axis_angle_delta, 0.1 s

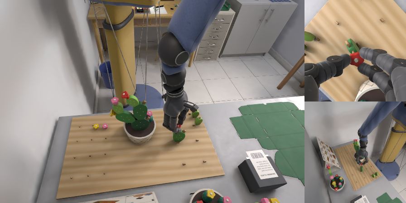R 429 -704 147, 21 0 -98, -40 -91 -9, 12, tips 0 -19 175, 15 16 177, -15 16 177. Base. Camera 411 -1126 740, -15 65 -75, 96 28 4

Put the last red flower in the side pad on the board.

position: 0.2 0.3 -0.8; rotation: 0.61 -0.53 0.58 0.5; gripper: 0.0; thumb: 0.0 1.9 -0.8; index: 0.0 -1.5 -0.6; middle: 0.0 -1.4 -0.5
base: 0.0 0.0 0.0
